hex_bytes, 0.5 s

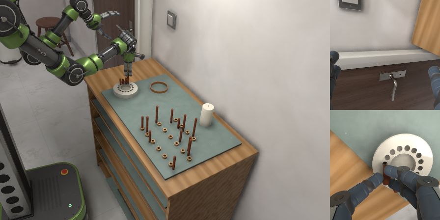R -146 853 1362, -2 100 -4, -7 -4 -100, 3, tips 0 -11 146, 12 7 146, -12 11 147. L -255 664 1554, 77 38 52, -31 93 -22, 126, tips 0 75 145, 12 -74 147, -12 -74 147. Base. Camera 1825, 4 63 78, 100 -6 0

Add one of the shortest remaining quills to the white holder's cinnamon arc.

8077FE85983481F800FF2800800800800800800800800800800800800800800800000800800800800800800800800800800800800
